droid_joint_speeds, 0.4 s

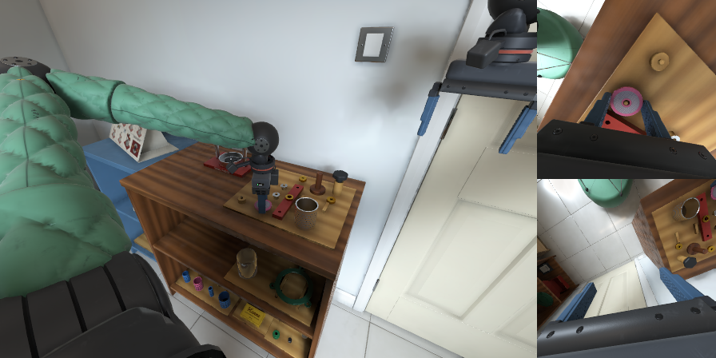R joints 114 24 -86 104 -65 98 -97, 639 62 1110, 0 0 -100, 0 100 0, 110. L joints -13 107 7 135 97 -74 -4, 503 434 835, 0 0 -100, 79 62 0, 53. Torso joints 480. Camera 125 65 1260, 62 57 -54, 68 -74 0

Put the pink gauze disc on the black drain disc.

[0.00, 0.00, 0.00, 0.00, 0.00, 0.00, 0.00, 0.00, 0.42, -0.04, -0.05, -0.14, 0.27, -0.32, -0.22, 0.55, 0.000]
